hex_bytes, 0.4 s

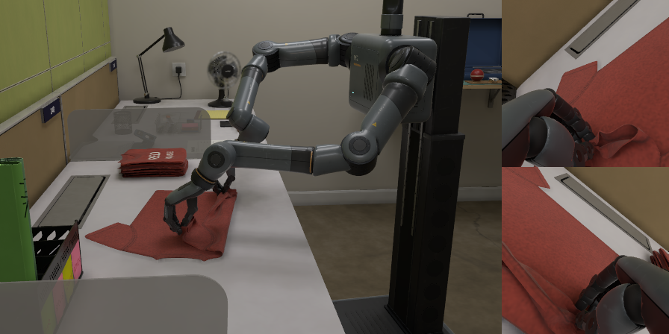R -89 586 1678, 1 100 0, -100 1 5, 0, tips 18 44 121, 25 59 125, 6 58 124, -13 53 121. L -179 578 1371, 2 100 0, 100 -2 -5, 0, tips 18 -47 120, 25 -60 125, 6 -56 124, -13 -51 121. Base. Camera 1364, 0 29 96, 100 0 0

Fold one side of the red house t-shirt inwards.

7FD85C8137EE7FA7FEED07BD60D8E981991E87180089C83E7F38638017FF78982B81D805801EE07C19DF8D681A6DD87680074F8407F4796800800800800
